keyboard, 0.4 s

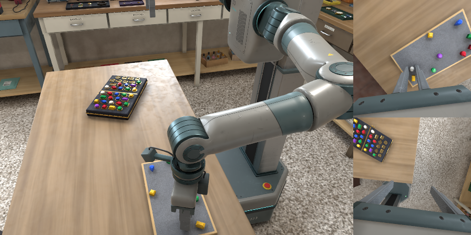R -121 370 1315, 0 100 0, -21 0 98, 128. L 23 601 384, 0 100 0, 17 0 99, 24. Base. Camera 629, 0 60 80, 100 0 0

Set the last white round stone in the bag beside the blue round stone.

L> x24
